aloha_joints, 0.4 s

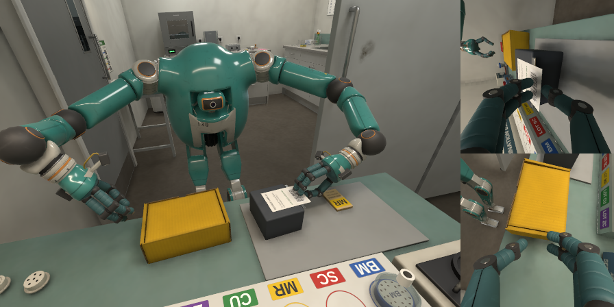R joints 69 62 -25 74 100 -95 5, 566 -284 136, -3 54 -84, 96 26 13, 30, tips 0 -25 146, 12 23 146, -12 23 147. L joints 70 66 -55 74 142 -60 -88, 576 187 87, 8 -86 -50, -3 50 -87, 12, tips 0 15 145, 12 -14 147, -12 -14 146. Torso joints 415. Base. Camera 1003 -90 504, -85 15 -51, 21 98 -5
[1.223, 1.154, -0.964, 1.299, 2.478, -1.041, -1.529, 0.09, 0.000, 0.015, 0.145, 0.012, -0.014, 0.147, -0.012, -0.014, 0.146, 1.203, 1.086, -0.432, 1.292, 1.738, -1.665, 0.088, 0.24, 0.000, -0.025, 0.146, 0.012, 0.023, 0.146, -0.012, 0.023, 0.147, 0.415, 0.000, 0.000, 0.000]

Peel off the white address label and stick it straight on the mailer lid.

[1.223, 1.154, -0.964, 1.299, 2.478, -1.041, -1.529, 0.00, 0.000, 0.007, 0.145, 0.012, -0.006, 0.147, -0.012, -0.006, 0.146, 1.203, 1.086, -0.432, 1.292, 1.738, -1.665, 0.088, 0.24, 0.000, -0.025, 0.146, 0.012, 0.023, 0.146, -0.012, 0.023, 0.147, 0.415, 0.000, 0.000, 0.000]
